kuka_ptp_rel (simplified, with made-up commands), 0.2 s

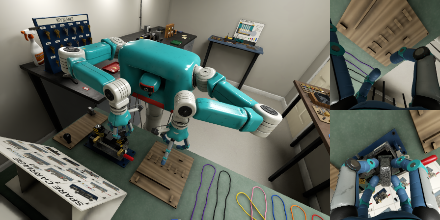R joints 97 17 -74 81 -84 89 -110, 417 46 154, -1 0 -100, 98 22 -1, 33, tips 0 -24 123, 23 0 123, 0 23 123, -24 0 123. L joints 69 71 -52 124 -83 97 -22, 374 271 170, 1 0 -100, 0 -100 0, 27, tips 0 20 111, 95 0 110, 0 -20 111, -96 0 109. Torso joints 499. Base. Camera 750 343 661, -73 -26 -64, -43 89 14

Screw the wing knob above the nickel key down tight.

R: PTP_REL {A1 0.45, A2 0.37, A3 -0.57, A4 0.28, A5 0.62, A6 -0.65, A7 21.75}
R: GRIP(25.2)
R: SET_thumb({thumb_x 0.0, thumb_y 3.5, thumb_z 0.0})
R: SET_index({index_x -2.8, index_y 0.0, index_z 0.1})
R: SET_middle({middle_x 0.0, middle_y -2.8, middle_z 0.1})
R: SET_ring({ring_x 3.1, ring_y 0.0, ring_z 0.0})
L: PTP_REL {A1 0.05, A2 -0.06, A3 -0.01, A4 0.02, A5 0.01, A6 0.04, A7 0.09}
L: GRIP(26.6)
